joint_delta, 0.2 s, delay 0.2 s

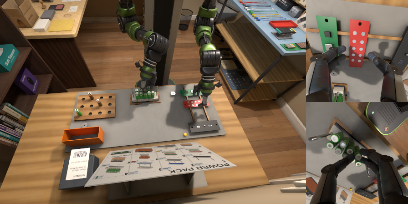R joints -23 -9 117 -36 -89 -117, 425 -147 101, 2 2 -100, -71 71 0, 9, tips 0 -13 145, 12 14 146, -12 13 147. L joints -15 -1 102 -10 -63 -163, 506 123 63, -2 -1 -100, 100 0 -2, 52, tips 0 35 146, 12 -34 147, -12 -34 147. Torso joints 693. Base. Camera 900 -199 688, -54 9 -84, 12 99 3

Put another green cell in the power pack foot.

R506514491507484484502t500498500i500502500m500502500 L500500501500500500499t500501500i500499500m500499500 B500500500
